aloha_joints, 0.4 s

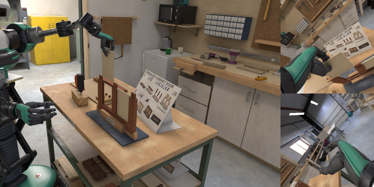R joints 95 54 -125 87 -49 -39 -123, 675 -264 298, 71 71 0, 71 -71 5, 71, tips 15 4 125, 24 90 125, 6 89 125, -10 40 66, -21 39 60. L joints 106 23 -89 57 53 -104 83, 636 247 424, 4 12 -99, -52 -85 -12, 7, tips 16 -33 124, 24 -55 125, 7 -55 125, -10 -43 56, -22 -42 50. Torso joints 378. Base. Camera 1289 -894 700, -34 87 -37, 92 38 6
[1.855, 0.394, -1.551, 1.001, 0.923, -1.815, 1.440, 0.07, 0.016, -0.033, 0.124, 0.024, -0.055, 0.125, 0.007, -0.055, 0.125, -0.010, -0.043, 0.056, -0.022, -0.042, 0.050, 1.657, 0.950, -2.178, 1.514, -0.850, -0.687, -2.141, 0.74, 0.015, 0.004, 0.125, 0.024, 0.090, 0.125, 0.006, 0.089, 0.125, -0.010, 0.040, 0.066, -0.021, 0.039, 0.060, 0.378, 0.000, 0.000, 0.000]

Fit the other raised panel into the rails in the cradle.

[1.837, 0.410, -1.550, 1.032, 0.917, -1.812, 1.461, 0.00, 0.018, -0.053, 0.117, 0.022, -0.045, 0.121, 0.005, -0.047, 0.121, -0.011, -0.043, 0.055, -0.022, -0.042, 0.051, 1.657, 0.951, -2.178, 1.515, -0.850, -0.687, -2.141, 0.73, 0.015, 0.004, 0.125, 0.024, 0.089, 0.125, 0.006, 0.089, 0.125, -0.010, 0.040, 0.066, -0.021, 0.039, 0.060, 0.378, 0.000, 0.000, 0.000]
